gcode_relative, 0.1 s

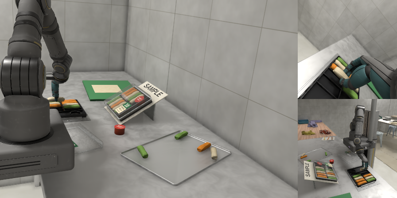R 213 484 69, 0 8 -100, 4 100 8, 15, tips 12 26 104, 18 53 105, 3 54 105. Base. Camera 13 -848 510, 41 86 -30, 91 -41 9

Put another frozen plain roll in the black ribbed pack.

G91 G1 X-0.7 Y0.1 Z-8.4 A0.0 B0.0 C0.0 S0.5
